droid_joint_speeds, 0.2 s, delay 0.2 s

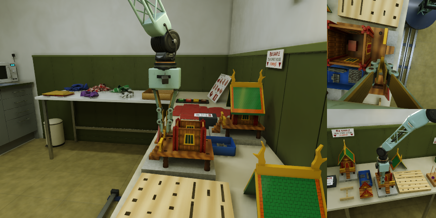R joints 40 38 105 0 37 -39, 609 -481 152, 0 0 -100, 1 100 0, 8. Torso joints 147. Camera -219 -596 427, 96 14 -23, 15 -99 0

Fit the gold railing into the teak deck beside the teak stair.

[0.00, 0.02, 0.01, 0.00, -0.03, 0.00, 1.00, 0.000]
